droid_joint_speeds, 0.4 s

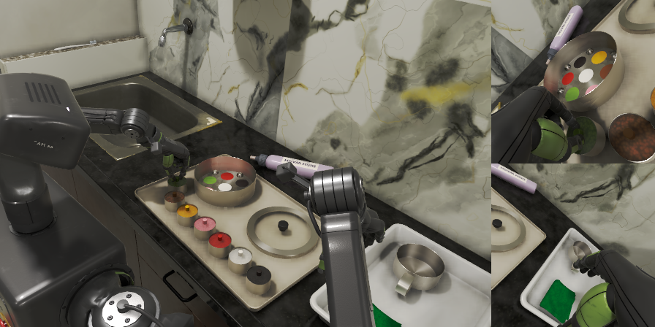R joints 93 76 -51 117 -95 98 -142, 406 -348 239, 0 0 -100, 100 0 0, 96, tips 15 -12 123, 21 106 124, 4 106 125, -13 107 122, -28 104 102. L joints 89 64 -87 116 67 -63 41, 490 231 57, 0 0 -100, -96 28 0, 0, tips 15 -35 124, 16 -57 126, 6 -44 70, -10 -40 62, -21 -40 56. Torso joints 333. Base. Camera -123 -557 768, 63 54 -55, 68 -73 6

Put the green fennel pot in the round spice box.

[0.00, 0.00, 0.00, 0.00, 0.00, 0.00, 0.00, 0.00, 0.000, 0.000, 0.000, 0.000, 0.000, 0.000, 0.000, 0.000, 0.000, 0.000, 0.000, 0.000, 0.000, 0.000, 0.000, 0.19, -0.04, 0.15, -0.07, 0.28, -0.22, -0.15, 1.00, 0.000, 0.008, 0.002, 0.000, -0.006, 0.003, 0.000, 0.000, -0.009, 0.000, -0.001, -0.008, -0.001, 0.000, -0.006, 0.000, 0.000, 0.000, 0.000]
